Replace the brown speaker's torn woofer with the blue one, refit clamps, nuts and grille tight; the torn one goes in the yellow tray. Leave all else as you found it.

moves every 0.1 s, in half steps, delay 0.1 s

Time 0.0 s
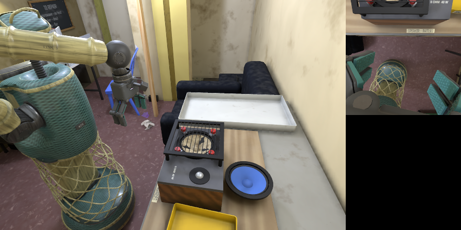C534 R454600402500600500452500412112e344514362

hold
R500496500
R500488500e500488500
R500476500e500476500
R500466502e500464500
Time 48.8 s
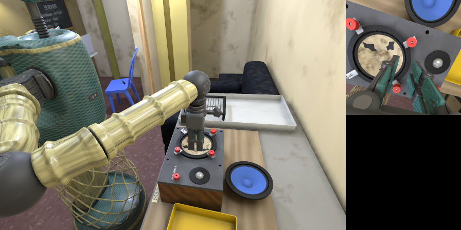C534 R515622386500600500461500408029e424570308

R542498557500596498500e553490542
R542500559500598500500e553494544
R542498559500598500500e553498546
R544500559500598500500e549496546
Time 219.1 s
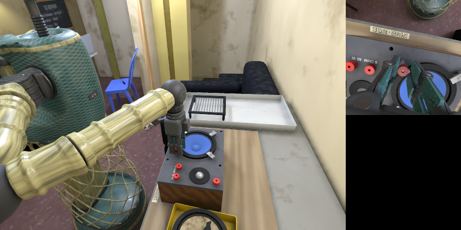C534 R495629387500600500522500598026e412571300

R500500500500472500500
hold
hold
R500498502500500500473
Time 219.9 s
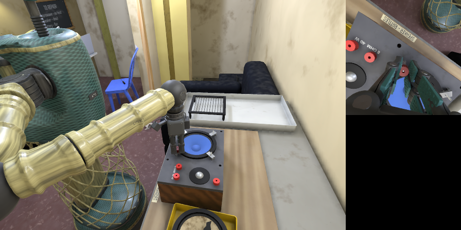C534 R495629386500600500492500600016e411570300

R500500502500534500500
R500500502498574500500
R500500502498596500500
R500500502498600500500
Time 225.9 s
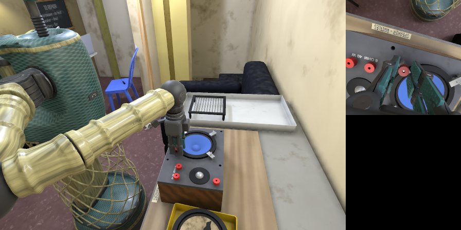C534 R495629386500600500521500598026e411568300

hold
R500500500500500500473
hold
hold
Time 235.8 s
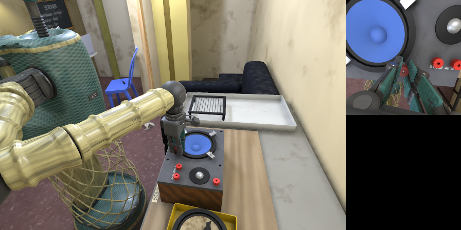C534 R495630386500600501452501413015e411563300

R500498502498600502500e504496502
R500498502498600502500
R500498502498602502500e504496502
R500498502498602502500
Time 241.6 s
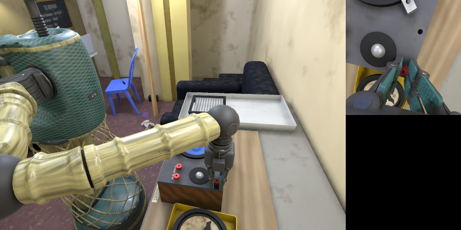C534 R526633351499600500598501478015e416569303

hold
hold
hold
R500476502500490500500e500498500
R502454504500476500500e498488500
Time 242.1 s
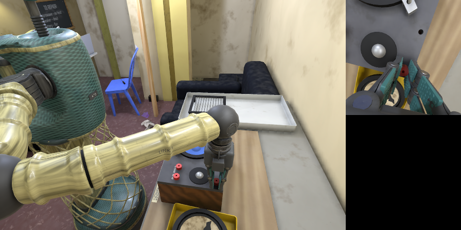C534 R526633351499600500598501478015e416569303

R501446520500442500500e506484504
R501452538500408500500e511482509
R500468554500394500500e519486513
R501480562500390500500e523494516
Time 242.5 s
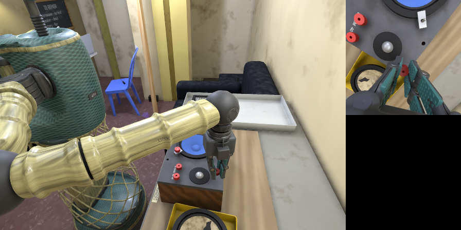C534 R526623355500600500598500519015e417566304

R501492566500388500500e527500518
R501498566502390500500e527504518
R501500566502390502500e529504520
R499504564500394500500e529506520
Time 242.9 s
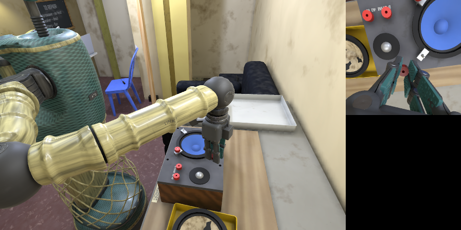C534 R526620368500600500552500585015e423565307

R500516550500412500500e519510513
R500524534502436500500e513512509
R499520516502464500500
R500508504
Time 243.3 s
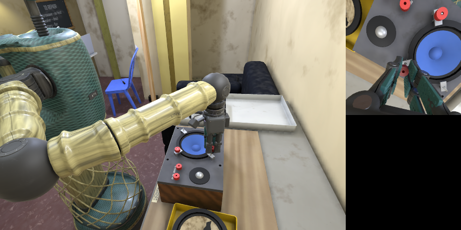C534 R526624380500600500486500599015e428567311

hold
R500498502
hold
hold
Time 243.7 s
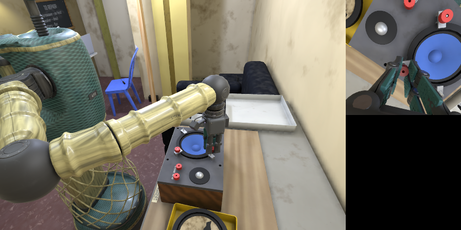C534 R526624380500600500484500599015e428567311

hold
R498502500
R500504500
R500506502
R500508502
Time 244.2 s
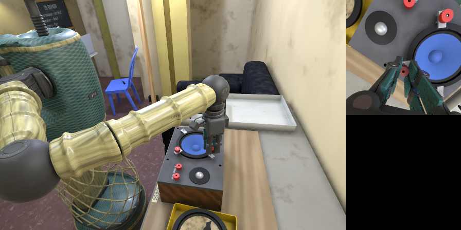C534 R526625380500600500484500599015e428567311

R500510502
R500510500
R500512500
R500510500
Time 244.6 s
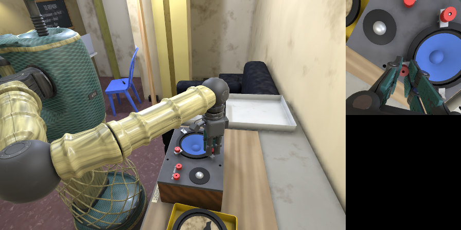C534 R526627380500600500484500599015e428568311

R498508502
R500504502
R500502502
hold
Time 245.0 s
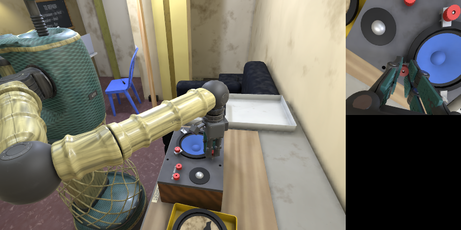C534 R526629380500600500485500599015e428569311

hold
R500502502500542500500e500506500
R500502502498584502500e500506500
R500502502498600502500
R500502502498600500500e500498500
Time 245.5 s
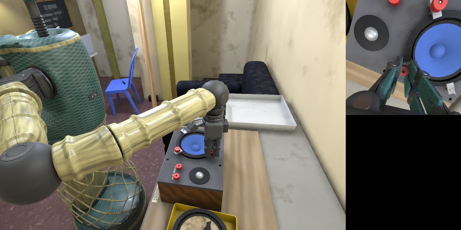C534 R526629380500600500523500597015e428569311

R500502502498602500500
R500502502498602500500e502496502
R500502502498600500500e500500500
R500502502498600500500
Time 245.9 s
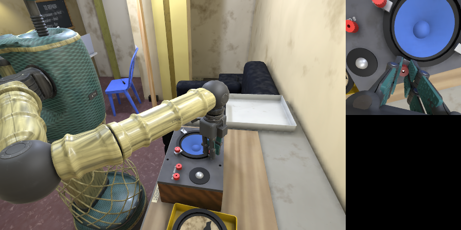C534 R526629380500600500578500562015e428568311

R500502502498602500500e500496500
R500502502498602502500
R500502500498602502500e502498502
R500502500498600500500e500502500
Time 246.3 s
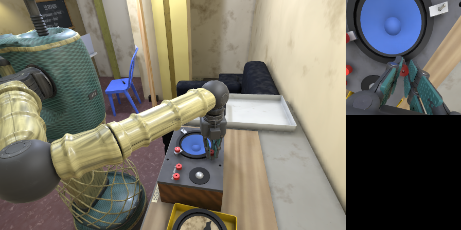C534 R526629380500600500598500482015e428567311

R500502500498600500500
R500502500498602500500e502494502
R500502502498602500500e502498502
R500502502498600500500e500500500
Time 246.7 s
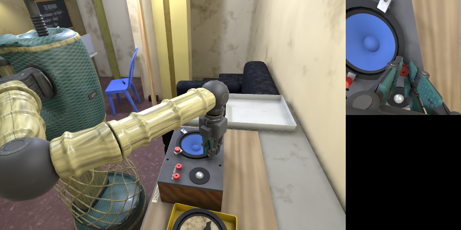C534 R526629380500600500567500426015e428567311

R500502500498602500500e500498500
R500502500498602502500
R500502500498600502500e502494502
R500502500498600500500e500500500
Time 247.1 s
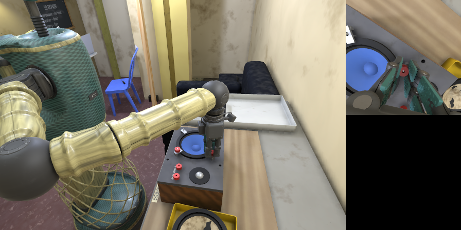C534 R526629380500600500498500400015e428566311

R500502500498602500500
R500500500498602500500e502494502
R500500500498602500500e500500500
R500500500498600500500
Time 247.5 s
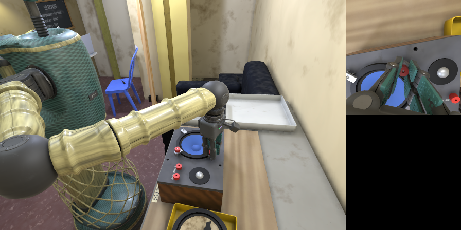C534 R526629380500600500430500429015e428565311

R500500500498602502500e502492502
R500500500498600502500e506498504
R500500500498574502500
R500500500498536500500
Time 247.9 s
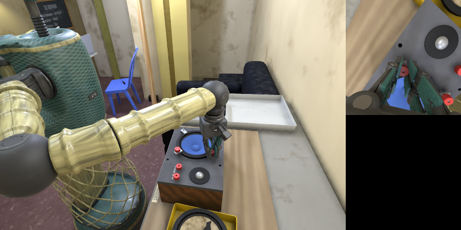C534 R526629380500600500400500496015e428564311

hold
hold
R500500500498496502511
R500500500498484502500
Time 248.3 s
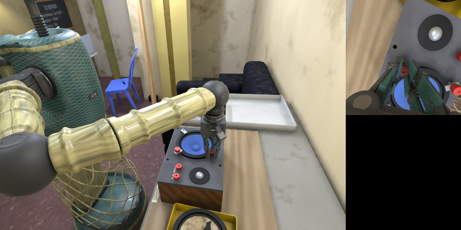C534 R526629380500600500401500512015e428563311

R502500502500464500500e504506502
R500498502500436500500
R500500500500414500500e498508498
R500500502500402500500
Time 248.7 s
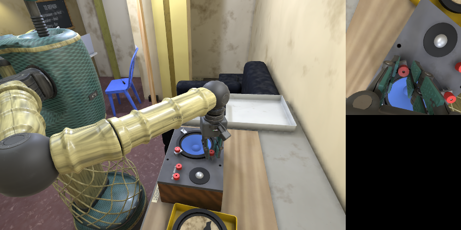C534 R526629380499600500401499485026e428564311

R500500502502398500500e498508498
R500498502502398500500e498508498
R500500500500400500500e498508498
R500500500500400500500e504504502
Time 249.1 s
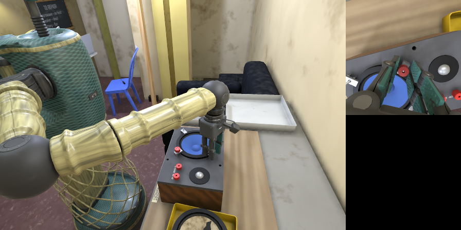C534 R526629380500600500438500422026e428565311

R500500502500400502500e500502500
R500500502500398502500e500504500
R500500500500398500500e500504500
R500500500502398500500e498508498
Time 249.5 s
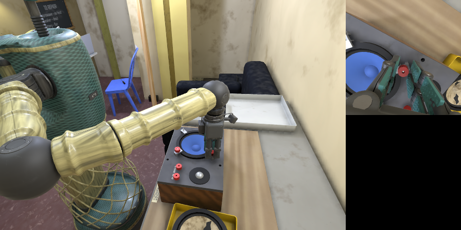C534 R526629380499600500508500400026e428566311

R500498500502400500500
R500498502500400500500e500500500
R498500502500400500500e500504500
R500500502500400500500e498508498
